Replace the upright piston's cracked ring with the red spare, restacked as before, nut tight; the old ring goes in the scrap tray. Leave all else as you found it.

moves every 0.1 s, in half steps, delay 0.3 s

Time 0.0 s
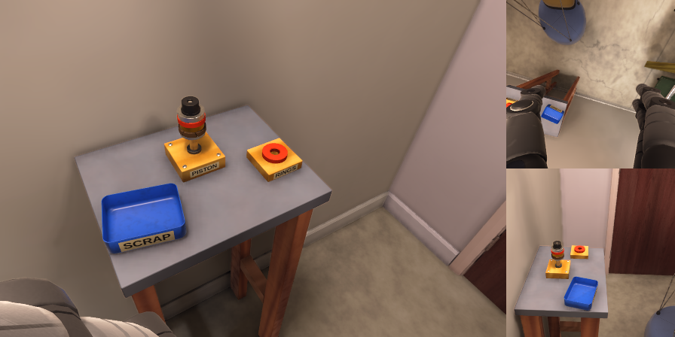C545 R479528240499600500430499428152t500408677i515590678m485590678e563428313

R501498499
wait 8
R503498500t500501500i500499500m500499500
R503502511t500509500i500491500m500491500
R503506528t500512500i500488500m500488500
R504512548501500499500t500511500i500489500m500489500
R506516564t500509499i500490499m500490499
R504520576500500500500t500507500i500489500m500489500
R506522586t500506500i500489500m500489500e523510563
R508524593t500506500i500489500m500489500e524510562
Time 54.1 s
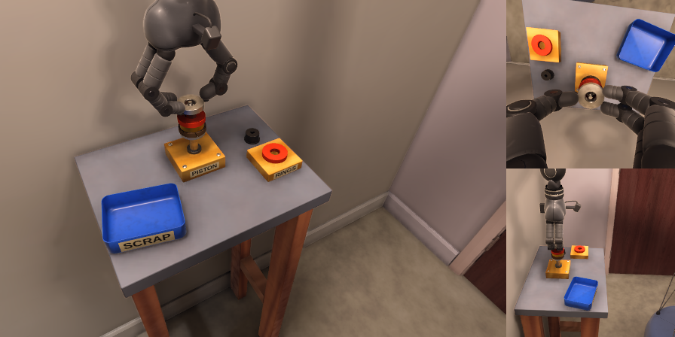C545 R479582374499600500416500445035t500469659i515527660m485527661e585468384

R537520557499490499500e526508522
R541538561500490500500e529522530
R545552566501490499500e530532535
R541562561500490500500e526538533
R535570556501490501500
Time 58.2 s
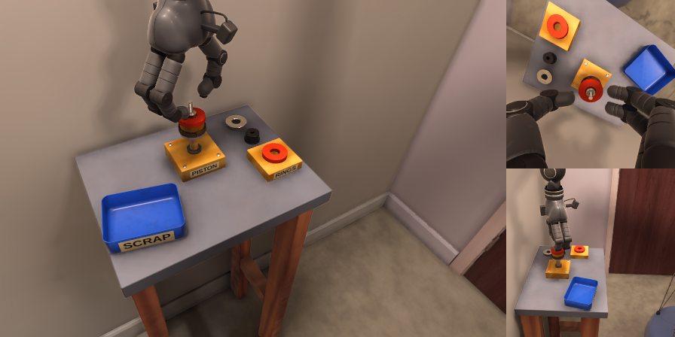C545 R479586374500600500444500417049t500464659i515535660m485535661e584469384

Re496502499
hold
R500498497t500504500i500496500m500496500
Ri500495500m500495500
hold
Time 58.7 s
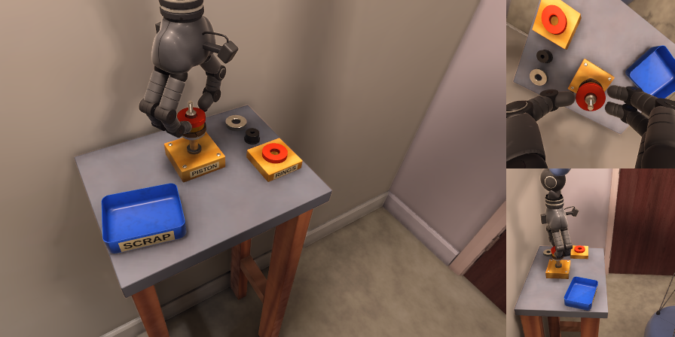C545 R479591374500600500447500415049t500464659i515535660m485535661e583472385

Rt500505500i500495500m500494500
Rt500501500i500495500m500494500
Ri500495500
Rt500501499i500499500m500499499
Rt500505498i500498499m500497498
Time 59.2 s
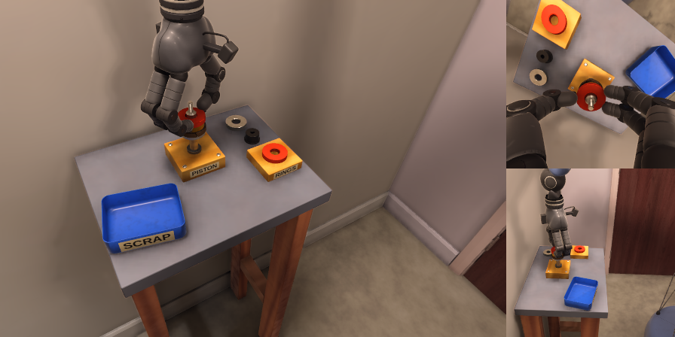C545 R479591374500600500447500415038t500468659i515529660m485529661e583472386

hold
hold
Rt500505498i500497498m500496498
Ri500496498
Rt500506498m500495498
hold
hold
Rt500507497i500494498m500494498
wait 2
Rt500509496i500493497m500493497
hold
Rt500510496i500492497m500492497
Rm500491497
Ri500491496
Rt500511495
hold
R500494497t500512495i500490496m500490496
R500486497
R500476497
R500468497t500513494i500489495m500489496
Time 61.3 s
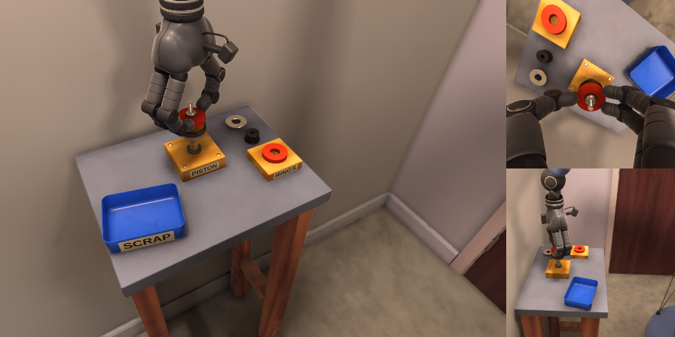C545 R479592374500600500447500415037t500469659i515528660m485528660e583472386

R500462497t500514494
R500450497500498500500i500488494m500488495
R501446496501496499500t500514493
R505456491501492499500t500515493m500487495
R511472483500490500500i500487495e505482491
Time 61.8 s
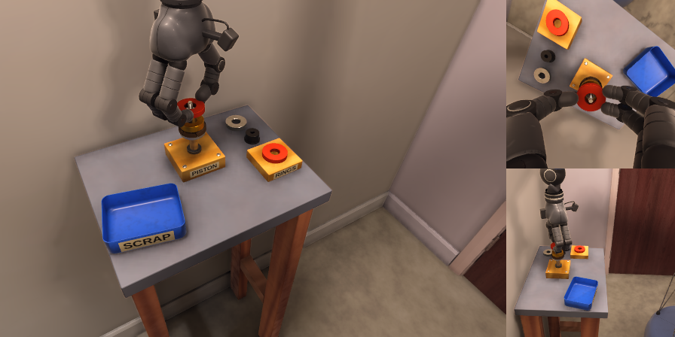C545 R479586374499600500447500415036t500469659i515527660m485528660e584469385

R521492476500492500500e511490500
R528516465499492499500t500516492i500487494m500486494
R533542460499490499500
R536562457500490500500
R536574454500490500500t500518491i500486493m500485494e503536523
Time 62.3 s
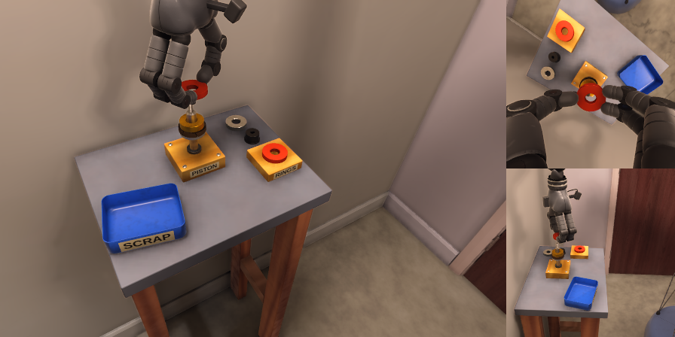C545 R481577371500600501453500412036t500469659i515527660m485528660e587463383

R536580454500490500500e496540521
R530582460500492500500e492546520
R525584468500492500500e490548519
R518576478500492500500e488548516
R510562487499494501500e486542512
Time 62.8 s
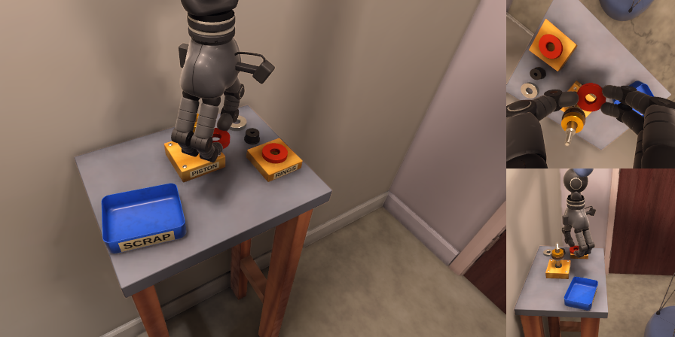C545 R491595360500600501462501408035t500469659i515527660m485528660e589470388

R505544491
R501526496
R501510499500500500500
hold
R500498497
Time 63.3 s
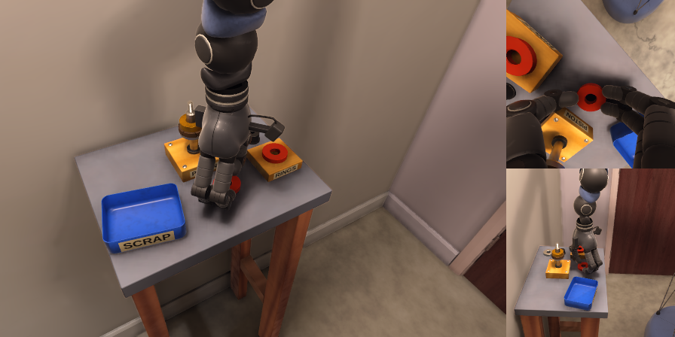C545 R495614355500600500467500406035t500470659i515527660m485528660e586481391

hold
Rt500513494i500489495m500489496
Rt500505498i500496499m500496499
R500496497t500499500i500501500m500501500
Rt500498500i500502500m500502500
Rt500497500i500503500m500503500
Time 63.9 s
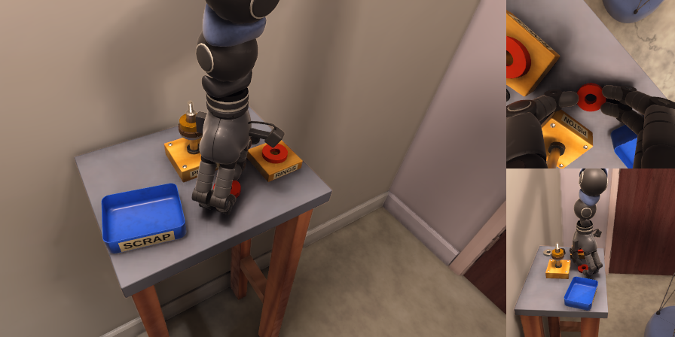C545 R495616355500600500467500406035t500469659i515527660m485528660e585482392

Rt500495500i500504500m500504500
Ri500506500m500505500
hold
Rt500499499m500502499
Rt500500499
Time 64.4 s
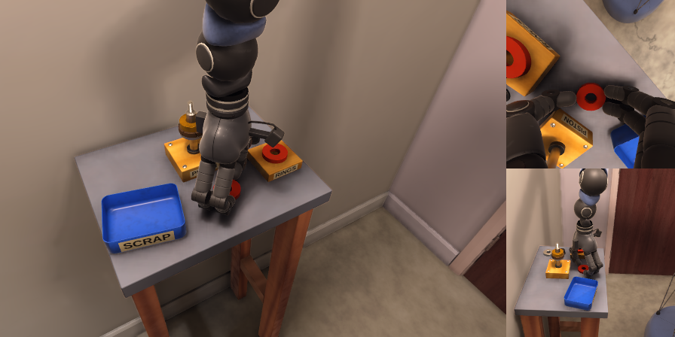C545 R495616355500600500467500406044t500465659i515531661m485532661e585482392

R500496497
hold
R500494497
R500482500500502500500
R499466501500506500500
R492450506500506500500
R485438513500506500500e505470489
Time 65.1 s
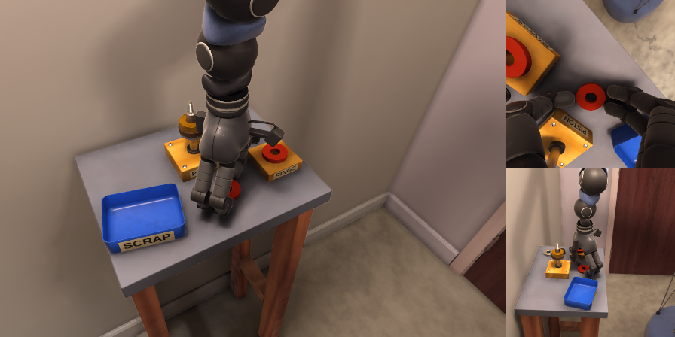C545 R495616355500600500467500406048t500464658i515535661m485534660e585482392

R476428525501506499500e504462484
R470420532501506499500e500464483
R464420538500506500500e495470482
R463422542500506500500e492470479
R464432540500506500500
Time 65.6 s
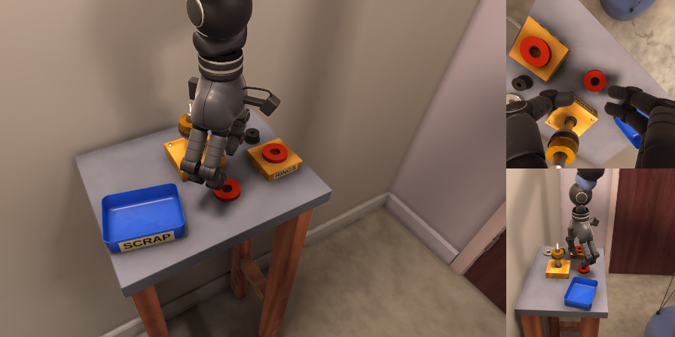C545 R492601359499600500462500408048t500464658i515535661m485534660e588474390

R468442536501506499500
R472460529501506499500
R476476522501508501500
R488502513501506501500
R496526504501506499500
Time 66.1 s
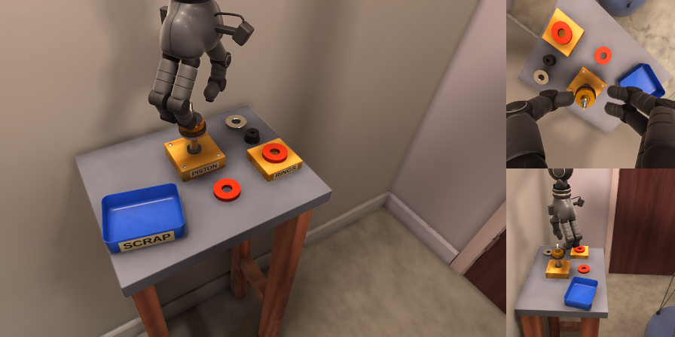C545 R482582370500600500457500410048t500464658i515535661m485534660e587466384

R499544499501506499500
R498550496501506501500e489532512
R500544497501506501500e493528510
R503532497501506501500e493524507
R501516496
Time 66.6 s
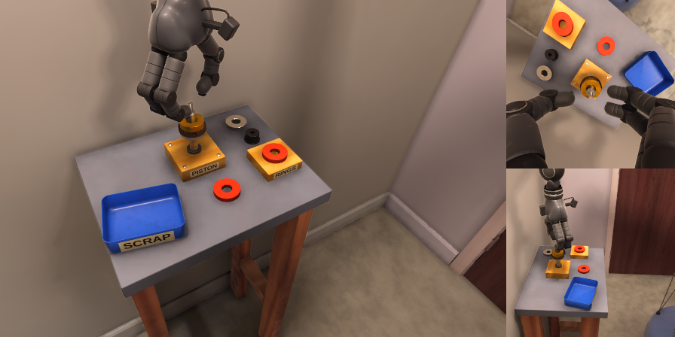C545 R479585374501600500451500413048t500464658i515535661m485534660e583469384

hold
R500496497500500500500
Rt500504500i500496499m500496500
Rt500505500i500495499m500495500
hold
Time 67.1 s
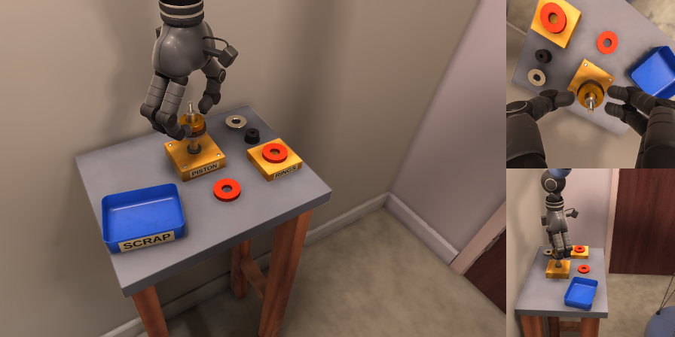C545 R479593374500600500448500415048t500464658i515535661m485534660e583473386

Rt500505500i500495500m500495500
Rt500505500i500495500m500495500
Rm500495500
Rt500498500i500495500m500495500
Ri500495500m500501500
Rm500501500
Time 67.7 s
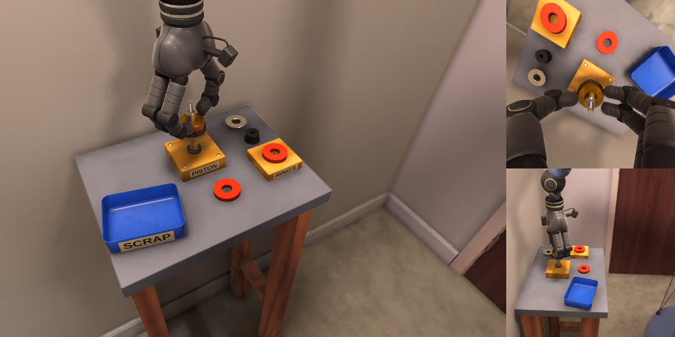C545 R479593374500600500448500415035t500470658i515528660m485527660e583473386

Rt500501500i500499500m500499500
Rt500504499i500499499m500497499
Rt500505498i500497498m500495498
hold
Rt500503499i500497499m500497499
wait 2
R500482497
R500464497
R500446497t500504498m500496498
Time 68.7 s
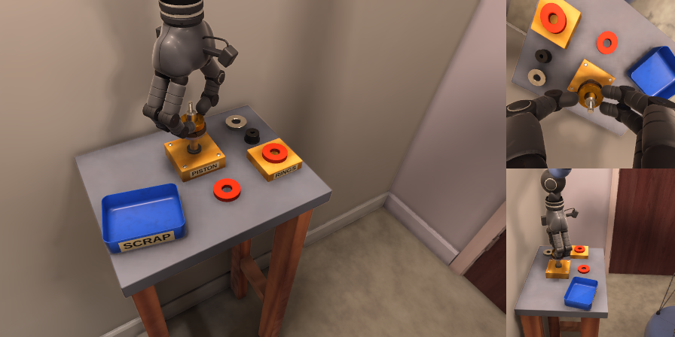C545 R479593374500600500448500415033t500470658i515525660m485526660e583473386

R500438497i500496498
R497442497500504500500
R489454497500508500500t500503499i500497499
R472478498500510500500t500504499e471498481
R456502500500510500500t500505498i500496498e454510476
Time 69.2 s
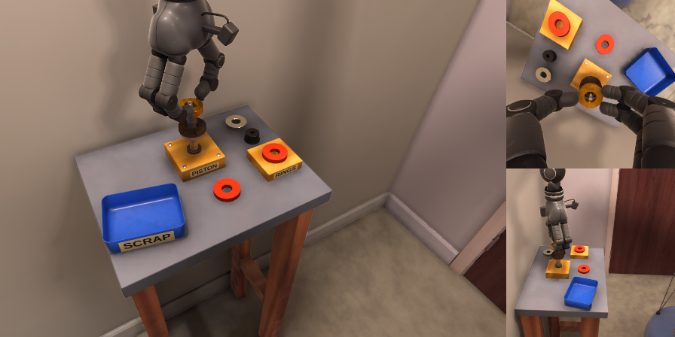C545 R479583374500600500448500415033t500470659i515525660m485526660e584468384

R442526500500510500500m500496499
R434548500500510500500t500506497i500495498m500494498
R432564501501510499500
R438576501501510501500
R449586498503510503500
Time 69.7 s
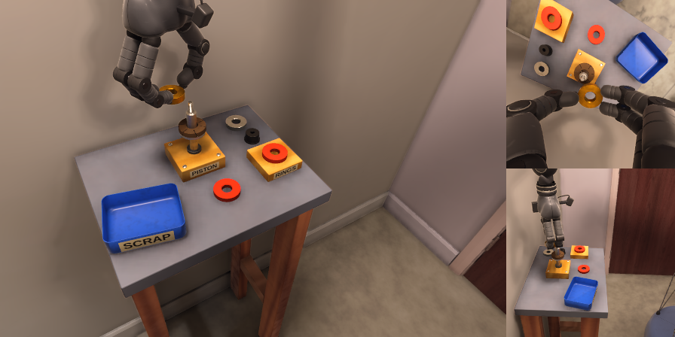C545 R469580375500600500440500420032t500470659i515525660m485525660e577469379

R463586498501510501500e453570488
R477578498501508501500e467558494
R490566499503508503500
R497546497
R500528497
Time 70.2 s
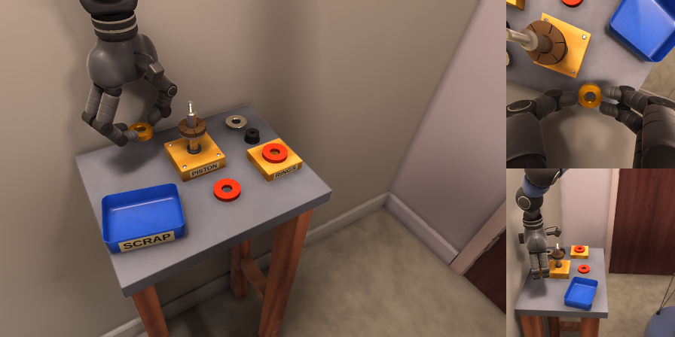C545 R454602375501600499433500426032t500470659i515525660m485525660e559486373

R500512497
hold
hold
Rt500503499i500498499m500497499
Rt500501500i500499500m500499500
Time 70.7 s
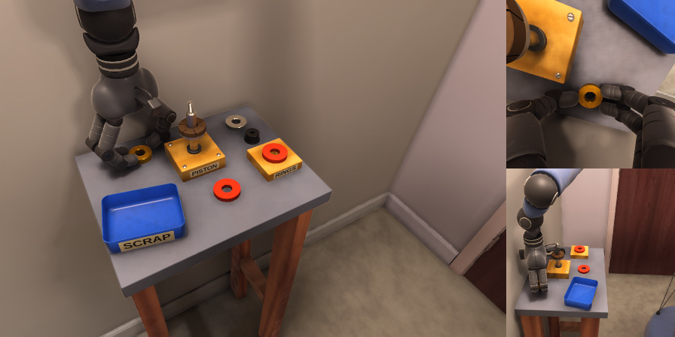C545 R452615376500600500430500429032t500470659i515525660m485525660e557494374

Rt500498500i500502500m500502500
Rt500497500i500503500m500503500
Rt500495500i500505500m500505500
Rt500494500i500509500m500508500
Rt500496500i500507500
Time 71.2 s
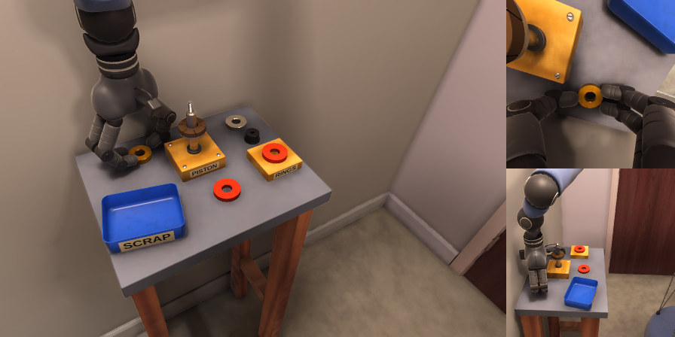C545 R452615376500600500430500428034t500469659i515525660m485526660e557494374

hold
R500496497
hold
R501488496
R503472497t500501500
R510454498
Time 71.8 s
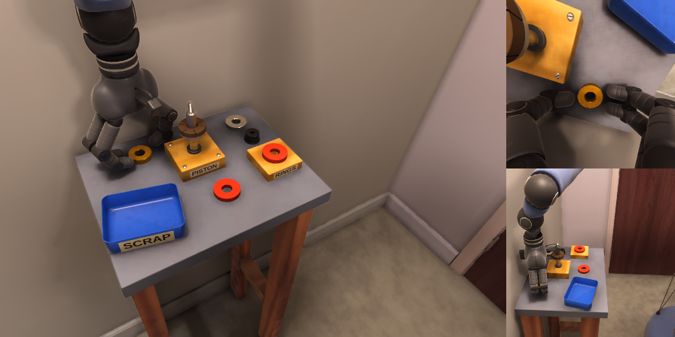C545 R452614376500600500430500428048t500463659i515534660m485534660e557494374

R523438497
R538426495499500499500e533452509
R551416496
R561416494
R566420494
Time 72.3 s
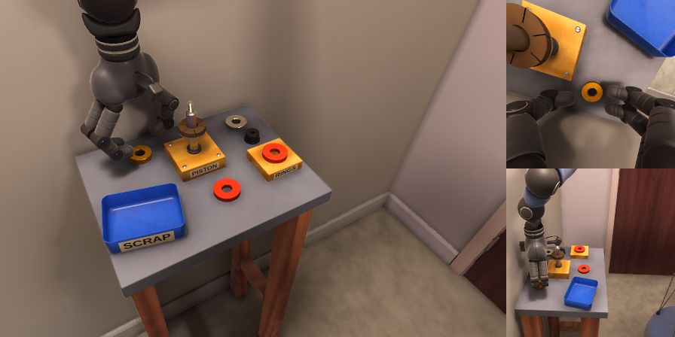C545 R455606376500600501430500428048t500464659i515534660m485535660e561488376

R564430494
R556444496e547464515
R545464496
R532486495
R520512497
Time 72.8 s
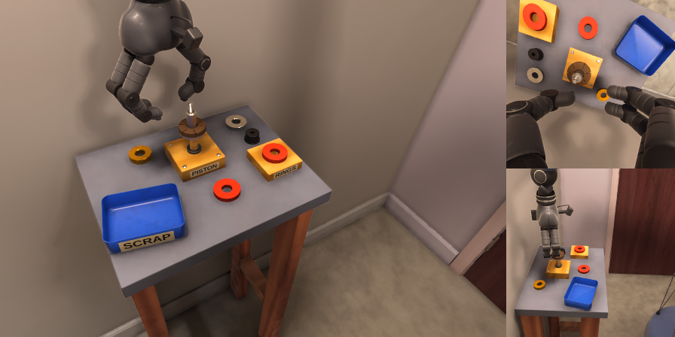C545 R471584375499600500430500428048t500464659i515534660m485535660e578473382

R508536497
R503550497
R500556497
R500552497e489532509
R501540496
